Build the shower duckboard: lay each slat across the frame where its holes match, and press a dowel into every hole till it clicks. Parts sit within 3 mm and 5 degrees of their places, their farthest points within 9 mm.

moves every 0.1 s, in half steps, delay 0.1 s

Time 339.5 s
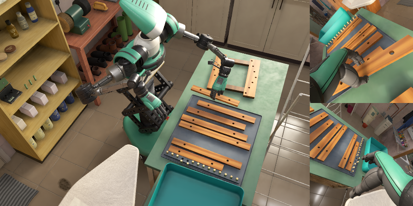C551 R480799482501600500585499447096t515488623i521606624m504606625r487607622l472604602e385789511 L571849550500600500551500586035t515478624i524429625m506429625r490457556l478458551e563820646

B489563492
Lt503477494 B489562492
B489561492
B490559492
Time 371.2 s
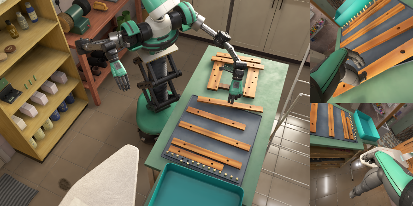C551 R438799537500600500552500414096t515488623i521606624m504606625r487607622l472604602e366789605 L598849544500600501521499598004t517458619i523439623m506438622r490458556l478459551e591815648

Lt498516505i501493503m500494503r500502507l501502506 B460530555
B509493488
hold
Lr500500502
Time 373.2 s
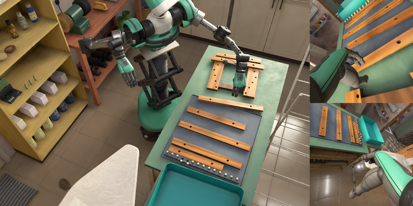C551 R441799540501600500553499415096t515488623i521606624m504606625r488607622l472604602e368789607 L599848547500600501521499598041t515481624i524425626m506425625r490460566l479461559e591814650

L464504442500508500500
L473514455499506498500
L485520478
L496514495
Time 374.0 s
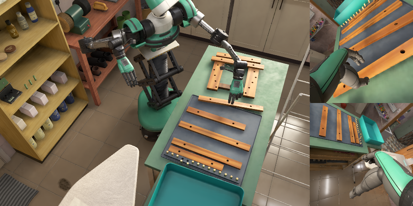C551 R441799540501600500553499415096t515488623i521606624m504606625r488607622l472604602e368789607 L594851537500600500525500597045t515483624i524423626m506423625r490460566l479461559e585813641

hold
L500498500
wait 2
L500500500
L500504500494500502500
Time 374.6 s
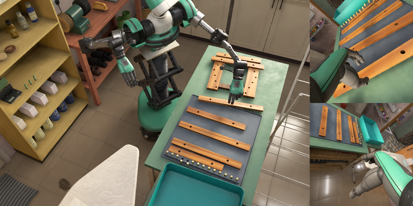C551 R441799540501600500553499415096t515488623i521606624m504606625r488607622l472604602e368789607 L594851537500600500525500597045t515483624i524423626m506423625r490460566l479461559e585813641

L501510502488502507500
L504518505485502510500
L504524505485500507500
L502528503490500503500
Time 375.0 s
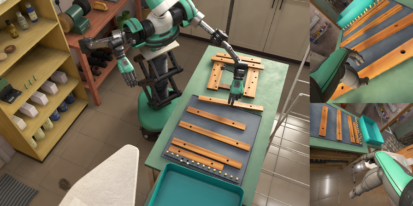C551 R441799540501600500553499415096t515488623i521606624m504606625r488607622l472604602e368789607 L594855537495599491525510596045t515483624i524423626m506423625r490460566l479461559e586818645

L498528501
L500528500
L500526500
L500514500
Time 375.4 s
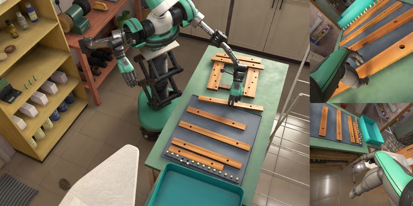C551 R441799540501600500553499415096t515488623i521606624m504606625r488607622l472604602e368789607 L594861537495599489526512596045t515483624i524423626m506423625r490460566l479461559e585820646

hold
hold
L498500501t500497500i500504500m500503500
Lt500495500i500506500m500505500
Lt500495500i500506500m500505500
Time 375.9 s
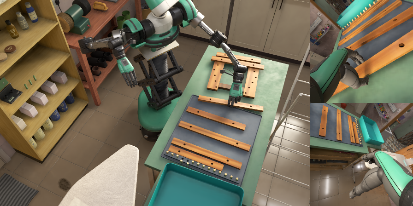C551 R441799540501600500553499415096t515488623i521606624m504606625r488607622l472604602e368789607 L594861538495599489526512596040t515481624i524427626m506426625r490460566l479461559e585821646

Lt500499500i500506500m500505500
Li500502499m500501500
Lt501491499i499505499m500503499r500500499l500500499
Lt502480496i499508498m500506498r500500497l500500497
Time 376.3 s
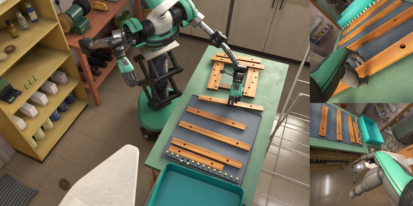C551 R441799540501600500553499415096t515488623i521606624m504606625r488607622l472604602e368789607 L594861538495599489526512596037t515481624i524429626m506428625r490460566l479461559e585821646

Lt502475494i498512498m500509497
L500496500i498512497m500510497r500500497l501499497
L500486500t502476494i498514497m499511497r500500497l501499498
L500472500502500499500r500500497l501499498
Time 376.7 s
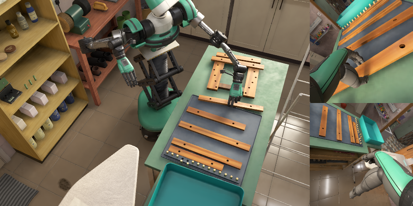C551 R441799540501600500553500415096t515488623i521606624m504606625r488607622l472604602e368789607 L594861538495599489526512596035t515479624i523429626m506429625r490460562l479460556e585821646

L499456498508500497500r500500497l500500498
L499446498515500493500
L498450497517500492500r500499497l500500498
L498462497513500494500
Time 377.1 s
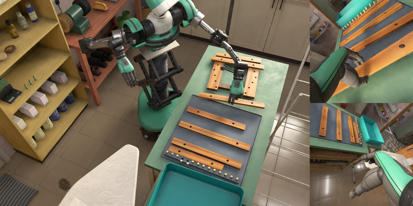C551 R441799540501600500553499415096t515488623i521606624m504606625r488607622l472604602e368789607 L594851538499600497526503597035t515479624i523430626m506429625r491460559l479460553e585814642

L499478498508500497500
Lr499499499l500499499
hold
hold
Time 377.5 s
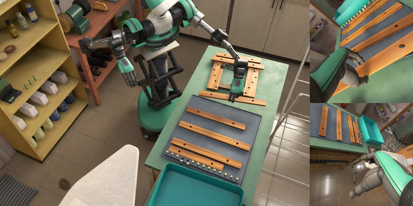C551 R441799540501600500553500415096t515488623i521606624m504606625r488607622l472604602e368789607 L594849537500600500526500597035t515479624i523430626m506429625r490459557l478459552e585812641

L504498518r500499499l500499499
L508498537
L517498560500502500500e537516560
L523498578e542516576
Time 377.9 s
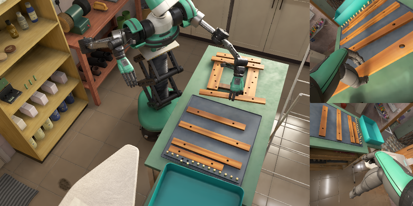C551 R441799539501600500553500415096t515488623i521606624m504606625r488607622l472604602e368789607 L595849544500600500526500596035t515479624i523430626m506429625r490458556l478458551e589814648

L529498592500502500500e542516589
L529498599
L529498605501504502500
L529498605501504502500
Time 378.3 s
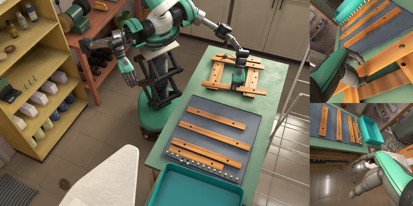C551 R441799540501600500553500415096t515488623i521606624m504606625r488607622l472604602e368789607 L601849564500600500528500596035t515479624i523430626m506429625r490458556l478458551e597817668

L530498603
L530498603500502500500
L530498603500504500500
L530500603501504502500
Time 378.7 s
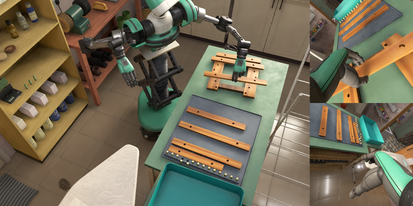C551 R441799540501600500553500415096t515488623i521606624m504606625r488607622l472604602e368789607 L607849586501600499530500595035t515479624i523430626m506429625r490458556l478458551e601815689

L530500603501504502500
L529500602
L527500593
L523506578501502502500
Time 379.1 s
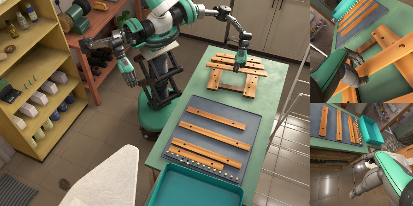C551 R441799540501600500553500415096t515488623i521606624m504606625r488607622l472604602e368789607 L613849607500600499531500595035t515479624i523430626m506429625r490458556l478458551e600804709

L515514552
L507520525
L503514508
hold
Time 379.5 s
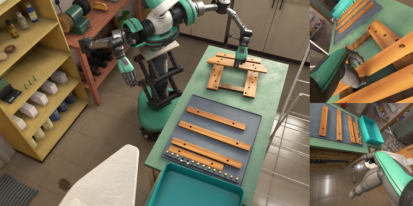C551 R441799540501600500553500415096t515488623i521606624m504606625r488607622l472604602e368789607 L615853614499600500532500595035t515479624i523430626m506429625r490458556l478458551e599798714

L500498500
hold
L498500501
L497510500
L496520498500500497500
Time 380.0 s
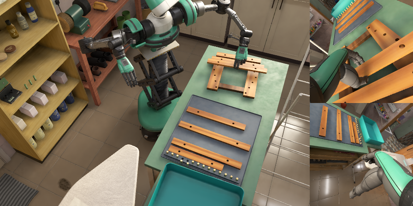C551 R441799540501600500553499415096t515488623i521606624m504606625r488607622l472604602e368789607 L615853614499600500532500595035t515479624i523430626m506429625r490458556l478458551e599799714

L496524498t501476494i499513497r500499500
L497520500
L498516501
L498512501
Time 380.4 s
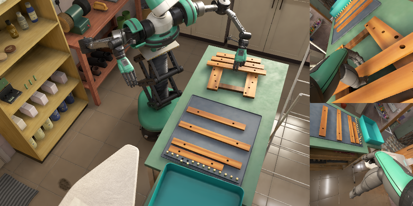C551 R441799540501600500553500415096t515488623i521606624m504606625r488607622l472604602e368789607 L615858614501600500532500595035t514479624i524430626m506429625r490457556l478458551e599800714

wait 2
Lt501488498i499506499m500505499
Lt501500500i500501500m500501500
Lt500501500i500499500m500499500
L500500500t500501500i500498500m500498500
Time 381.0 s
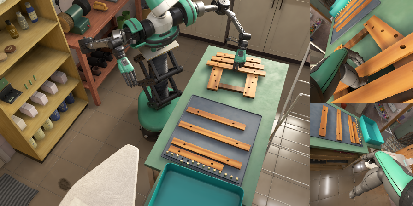C551 R441799540501600500553499415096t515488623i521606624m504606625r488607622l472604602e368789607 L615859614501600500532500595038t514481625i524429626m506428626r490457556l478458551e599800714

L499498498506500498500t500501500i500497500m500497500
L500496497512498496500t500502500i500497500m500497500
L499494496519500495500t501504500i500495500m500496500r500502503l501502502e506520472
L499490493525500493500t501502500r500503504l500501503
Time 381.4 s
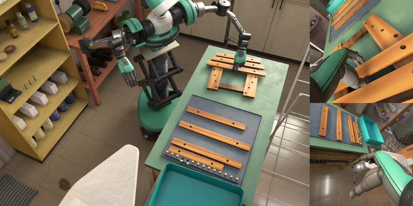C551 R441799540501600500553499415096t515488623i521606624m504606625r488607622l472604602e368789607 L615858614503600508532492594044t514484625i524425626m506424626r490458557l478458551e600803711

L499488493524500491500t501500500r500502506l501502505
L500492497519498492500i500500499l500501504
L502494506512500496500
L503498510506500498500r500500502l500500502
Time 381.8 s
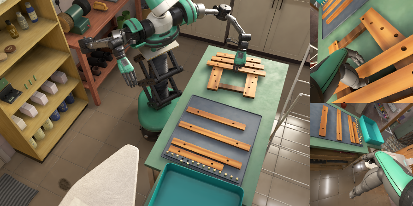C551 R441799540501600500553500415096t515488623i521606624m504606625r488607622l472604602e368789607 L615856614507597522531477592046t515484625i524423625m506423626r490460563l478460556e601806705

L502498509r500500502
Lr500500502l500500502
Lm501501499r500500502
Lm501502499
L501500502
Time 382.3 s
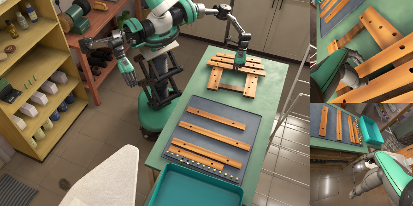C551 R441799540501600500553500415096t515488623i521606624m504606625r488607622l472604602e368789607 L615856615508597523531476592046t515484625i524423625m506422625r490460565l478460559e601806706

L502500503l501501501
L502500506500498500500
L503500508
L503498508500498500500
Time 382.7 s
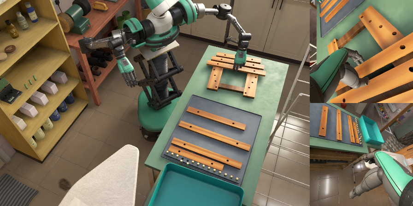C551 R441799540501600500553499415096t515488623i521606624m504606625r488607622l472604602e368789607 L616856616508597523530476592046t515484625i524423625m507422625r490460566l479461560e601805707

L502498506500498500500
L501496502
L499484498m499502500
L500472497496500501500
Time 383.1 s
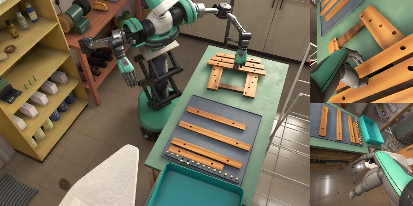C551 R441799540501600500553499415096t515488623i521606624m504606625r488607622l472604602e368789607 L616855616507597523529476593045t515484625i524423625m507423625r490460566l479461560e601805707

L499472498487502506500m499500500
L500480500478502507500m500499500
L500484500476502509500
L500486500478502507500
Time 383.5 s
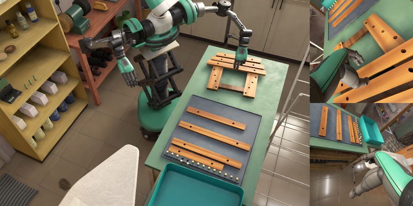C551 R441799540501600500553499415096t515488623i521606624m504606625r488607622l472604602e368789607 L616850615503599510531490595045t515484625i524423625m506423625r490460566l479461560e600800712

L499490498482502506500
L500494500488502504500
hold
L500498500497500500500
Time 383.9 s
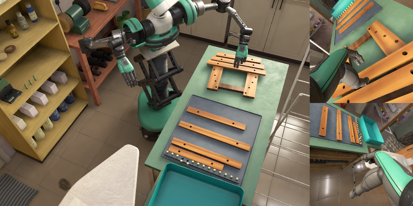C551 R441799540501600500553499415096t515488623i521606624m504606625r488607622l472604602e368789607 L616849615500600501532499595045t515484625i524423625m506423625r490460566l479461560e599796715

hold
L500500500
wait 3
L500502500
hold
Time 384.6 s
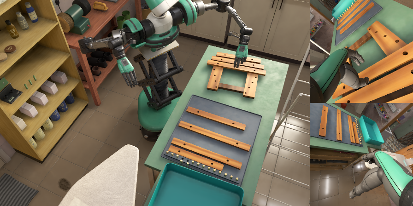C551 R441799540501600500553499415096t515488623i521606624m504606625r488607622l472604602e368789607 L616849615501600500532500595045t515484625i524423625m506423625r490460566l479461560e599795715

L498500501
hold
hold
B502498499
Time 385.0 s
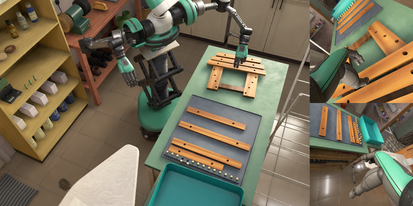C551 R441799540501600500553499415096t515488623i521606624m504606625r488607622l472604602e368789607 L615849615501600500532500595045t515484625i524423625m506423625r490460566l479461560e599795715

B506493496
B513485492
L498500494501500502500 B521477488
B527470484
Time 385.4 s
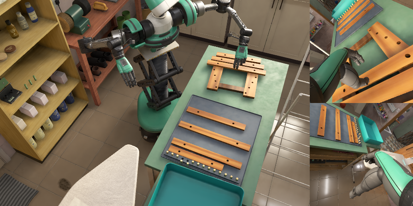C551 R438798537500600499552499414096t515488623i521606624m504606625r488607622l472604602e365789602 L613849609500600499534500594045t515484625i524423625m506423625r490460566l479461560e598795706

B532463481
B536458478
B540455476
B542453475
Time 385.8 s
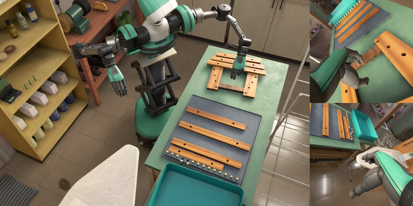C551 R424799518500600500547499412096t515488623i521606624m504606625r488607622l472604602e354789588 L603849580500600500539500592045t515484625i524423625m506423625r490460566l479461560e593795677

B543451474
B542451474
B541452475
B539456477
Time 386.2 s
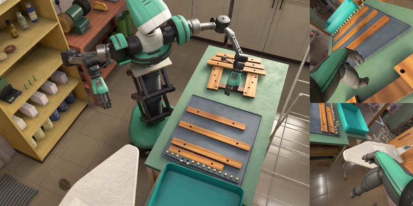C551 R404799496500600500540500408096t515488623i521606624m504606625r488607622l472604602e340789572 L588849544500600500546500589045t515484625i524423625m506423625r490460566l479461560e585796642

B535460479
B530466482
B525472485
R502496507 B518480489
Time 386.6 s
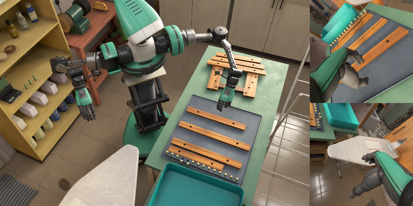C551 R388799480501600500534500406096t515488623i521606624m504606625r488607622l472604602e329789560 L573849517500600501551499586045t515484625i524423625m506423625r490460566l479461560e578796617

B511487493
hold
hold
hold
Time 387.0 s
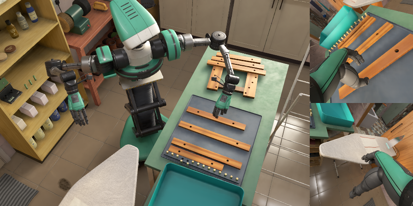C551 R382799476501600500533500405096t515488623i521606624m504606625r488607622l472604602e326789558 L569849510500600500553499585045t515484625i524423625m506423625r490460566l479461560e576796612

hold
hold
hold
hold
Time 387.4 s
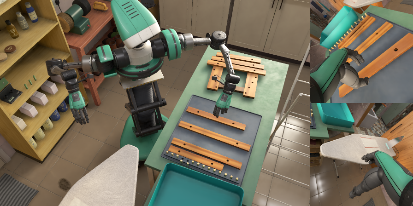C551 R383799477500600500533499405096t515488623i521606624m504606625r488607622l472604602e326789558 L570849511500600500553500585045t515484625i524423625m506423625r490460566l479461560e576795612

hold
L500500500
L497500485500498500500
L491498467
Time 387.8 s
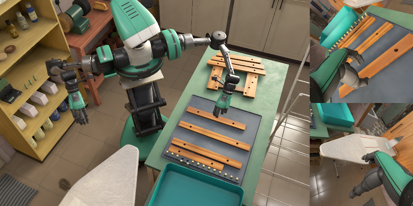C551 R383799477500600500533499406096t515488623i521606624m504606625r488607622l472604602e326789558 L569849510500600500553500585045t515484625i524423625m506423625r490460566l479461560e576797611

L483498445500496500500
L477498427500492500500
L473496412500490500500
L471496405500492500500
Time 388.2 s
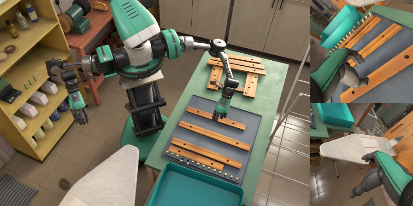C551 R383799477500600500533499405096t515488623i521606624m504606625r488607622l472604602e326789558 L566849498500600500549500587045t515484625i524423625m506423625r490460566l479461560e574810597

L471500412498492499500
L475506426498494499500
L486514453498496499500
L494520479
